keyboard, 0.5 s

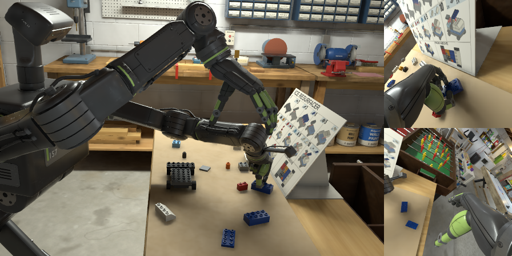R 113 227 691, 0 100 0, 97 0 -24, 96, tips 15 -12 123, 21 106 124, 4 106 125, -13 107 122, -28 104 102. L 249 534 996, 0 100 0, -44 0 -90, 8, tips 18 -30 107, 19 -63 108, 6 -43 68, -10 -41 61, -21 -40 55. Base. Camera 563, 2 33 94, 100 -5 0

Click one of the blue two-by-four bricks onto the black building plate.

L> a1 r20 x8 middle 0 0 -3 ring 0 -1 -2 little 0 -1 -2
